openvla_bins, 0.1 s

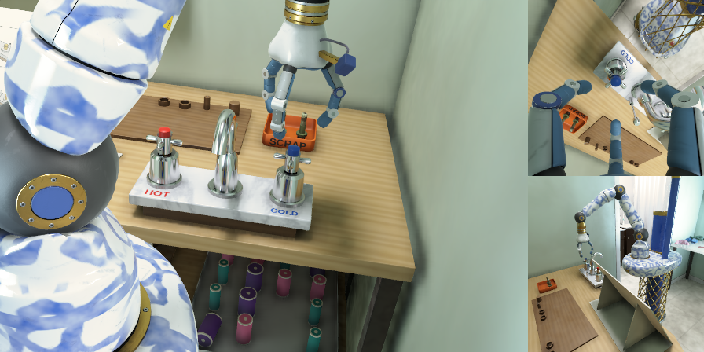R 43 -89 803, -9 84 53, -99 -2 -14, 80, tips 0 -48 146, 42 24 146, -42 24 146. Base. Camera 1372, 10 -85 -52

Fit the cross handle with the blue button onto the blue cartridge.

128 120 121 128 128 128 200 128 124 128 132 130 128 124 130 128 128 128 128
